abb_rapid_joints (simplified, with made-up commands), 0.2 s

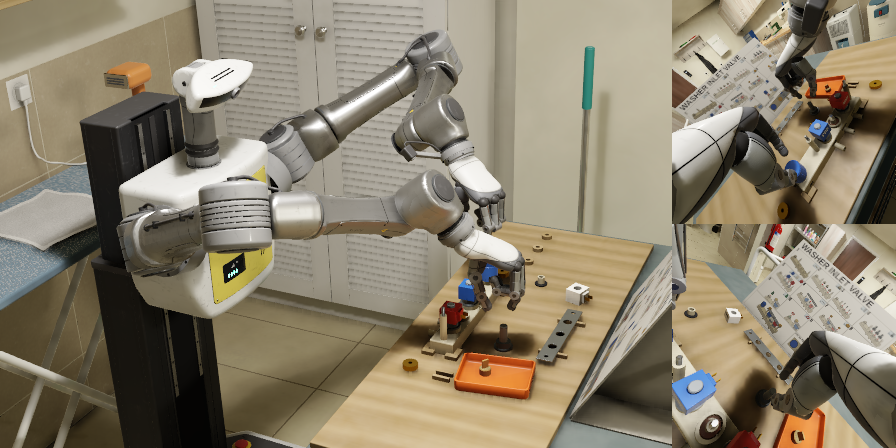R joints 112 54 -100 112 71 -52 74, 678 -47 99, 4 1 -100, 94 34 5, 13, tips 15 30 134, 17 71 136, 7 48 80, -11 44 71. L joints 108 72 -88 132 75 -58 67, 577 114 131, 4 -2 -100, -90 43 -4, 12, tips 15 -30 134, 16 -70 136, 7 -47 81, -11 -44 72. Torso joints 534. Base. Camera 1184 -1476 954, -45 79 -42, 88 47 -6
T_ROB_R: MoveAbsJ [111.6,54.1,-99.8,112.5,71.4,-51.5,73.7], v10, fine, tool0;
T_ROB_R: g_MoveTo 12.6;
T_ROB_R: Set_thumb [15.2,30.3,134.1];
T_ROB_R: Set_index [16.8,70.7,135.5];
T_ROB_R: Set_middle [6.9,47.5,79.5];
T_ROB_R: Set_ring [-10.7,43.7,70.9];
T_ROB_L: MoveAbsJ [107.8,71.6,-88.0,132.0,75.4,-57.9,67.1], v10, fine, tool0;
T_ROB_L: g_MoveTo 12.2;
T_ROB_L: Set_thumb [15.2,-30.4,134.4];
T_ROB_L: Set_index [16.5,-70.4,135.5];
T_ROB_L: Set_middle [7.0,-47.2,80.7];
T_ROB_L: Set_ring [-10.7,-43.7,71.5];
Set_torso [534.3];
Set_base [0.0,0.0,0.0];

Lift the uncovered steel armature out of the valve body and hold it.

T_ROB_R: MoveAbsJ [113.9,56.2,-98.9,116.3,73.9,-49.8,69.6], v200, fine, tool0;
T_ROB_R: g_MoveTo 12.5;
T_ROB_R: Set_thumb [15.0,30.2,134.1];
T_ROB_R: Set_index [16.8,69.7,135.5];
T_ROB_R: Set_middle [6.9,47.7,78.9];
T_ROB_L: g_MoveTo 12.8;
T_ROB_L: Set_thumb [15.1,-30.5,134.5];
T_ROB_L: Set_index [16.3,-70.7,135.5];
T_ROB_L: Set_middle [6.9,-47.1,80.7];
T_ROB_L: Set_ring [-10.5,-43.8,71.0];
